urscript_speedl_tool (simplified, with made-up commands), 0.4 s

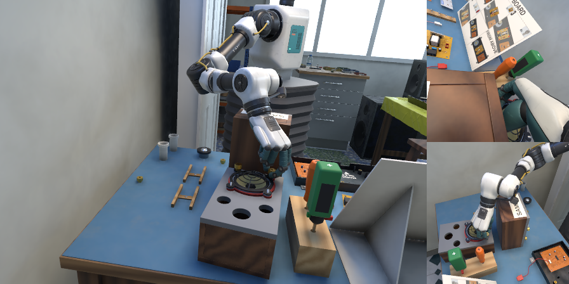R 165 320 655, -4 100 6, 58 7 -81, 13, tips 16 36 123, 25 65 125, 6 63 125, -10 41 57, -21 40 52. Base. Camera 456, 2 36 93, 100 -7 0

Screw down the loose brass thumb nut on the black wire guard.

speedl(in_tool([-0.005, 0.001, 0.000, 0.00, -0.11, -1.52]), a=5)
rq_move(221)
set_thumb([0.000, 0.000, 0.000])
set_index([0.000, 0.000, 0.000])
set_middle([0.000, 0.002, 0.000])
set_ring([0.000, 0.000, 0.000])
set_little([0.000, 0.000, 0.000])
set_base([0.000, 0.000, 0.000])
